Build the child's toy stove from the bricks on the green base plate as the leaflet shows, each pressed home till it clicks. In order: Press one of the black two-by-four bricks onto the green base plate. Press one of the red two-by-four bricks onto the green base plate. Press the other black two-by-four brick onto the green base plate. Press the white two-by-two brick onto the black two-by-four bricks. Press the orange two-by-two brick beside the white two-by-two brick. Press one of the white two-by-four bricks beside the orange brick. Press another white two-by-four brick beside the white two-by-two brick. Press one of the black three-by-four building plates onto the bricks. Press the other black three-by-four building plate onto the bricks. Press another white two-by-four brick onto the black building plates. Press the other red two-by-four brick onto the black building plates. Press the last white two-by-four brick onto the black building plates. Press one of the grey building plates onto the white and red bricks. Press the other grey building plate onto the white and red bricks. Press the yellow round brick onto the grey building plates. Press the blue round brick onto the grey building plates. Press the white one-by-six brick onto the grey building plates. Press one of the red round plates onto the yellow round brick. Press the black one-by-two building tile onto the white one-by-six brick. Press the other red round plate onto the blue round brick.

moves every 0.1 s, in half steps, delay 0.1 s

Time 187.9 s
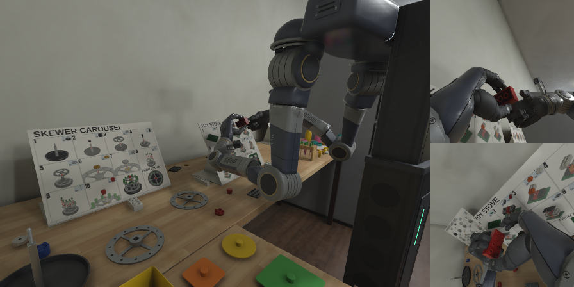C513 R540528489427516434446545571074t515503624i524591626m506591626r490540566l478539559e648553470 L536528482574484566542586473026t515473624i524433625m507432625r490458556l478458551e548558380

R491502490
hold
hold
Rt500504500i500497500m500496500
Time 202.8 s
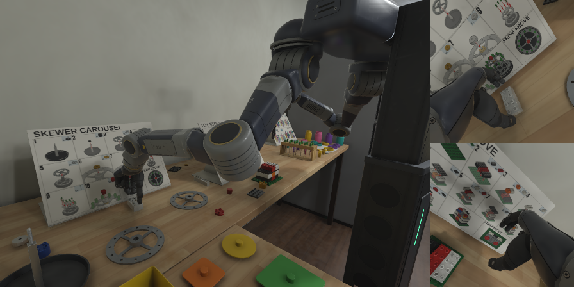C513 R570547508500600500422500562071t515504625i524589625m506589625r490540566l479539560e661530498 L436585412500600500564500423074t515498624i524409626m507409625r490460566l479460559e511526343

hold
hold
L500504498500498500500
L499510496
L501516498
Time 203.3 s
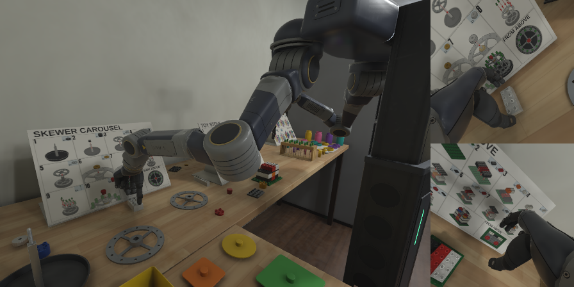C513 R570547508500600500422500562071t515504625i524589625m506589625r490540566l479539560e661531498 L435586412500600500564500423074t515498624i524409626m507409625r490460566l479460559e511526343

L501520498
L502518500
L502514500
hold
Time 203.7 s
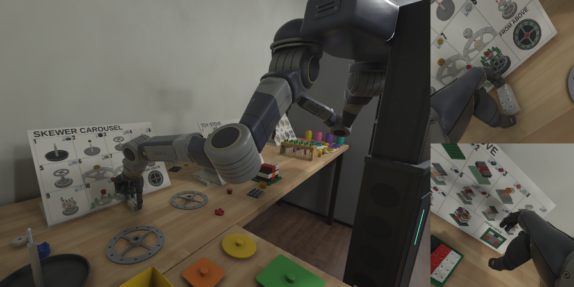C513 R570547508500600500422500562071t515504625i524589625m506589625r490540566l479539560e661531498 L435590412500600500564500423074t515498624i524409626m507409625r490460566l479460559e512528344

hold
Lt500495500i500503500m500504500
Lt500494500i500504500m500505500
Lm500505500
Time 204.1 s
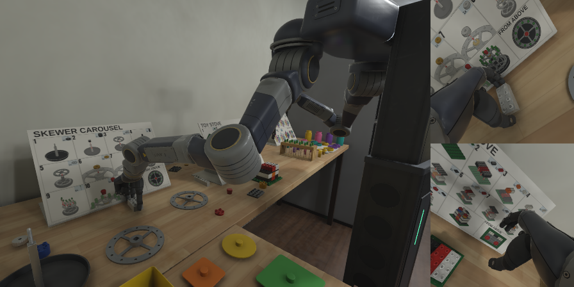C513 R570547508500600500422500562071t515504625i524589625m506589625r490540566l479539560e661531498 L435590412500600500564500423070t515496624i524410626m507411625r490460566l479460559e512528345

Lt500495500i500504500m500505500
Lt500495500i500504500m500505500
Lt500495500i500504500m500505500
Lt500501500i500504500m499500500
Lt500493500i499502500m500503499
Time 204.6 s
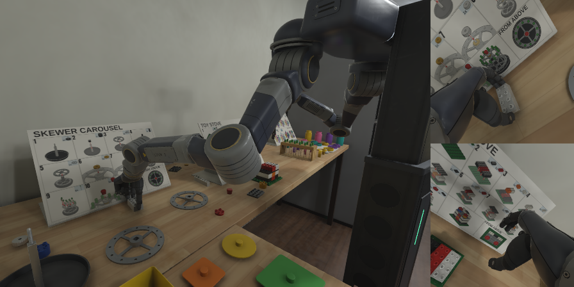C513 R570547508500600500422500562071t515504625i524589625m506589625r490540566l479539560e661531498 L435590412500600500564500423061t515491624i524415626m507416626r490460566l479460559e512528345

Lt501479498i499508499m500509498r500500498l500500498
Lt502466494i499513498m500515496r500500497
Lt503465493i499516498m499516496l500500497
Lt503465492i499517498m499518496r500500497
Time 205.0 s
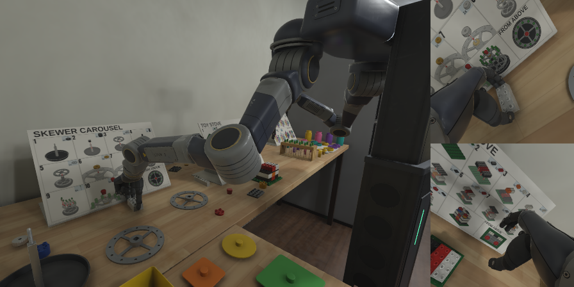C513 R570547508500600500422500562071t515504625i524589625m506589625r490540566l479539560e661531498 L435590412500600500564500423058t515489624i524416625m506416625r490460563l479460557e512528345

Lr500500497l501499498
Ll501499498
Lr500500497l500499498
L504496499
L504484501t502466492r500499497l500500498e495490495
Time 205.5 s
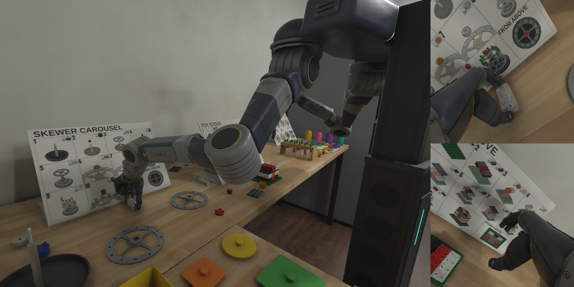C513 R570547508500600500422500562071t515504625i524589625m506589625r490540566l479539560e661531498 L435590412500600500564500423058t515489624i524416625m506416625r490460560l479459554e512528345

L507472502e496486491
L523466509r500499498l500499498e503490487
L541466517
R504498501 L555470524500498500500
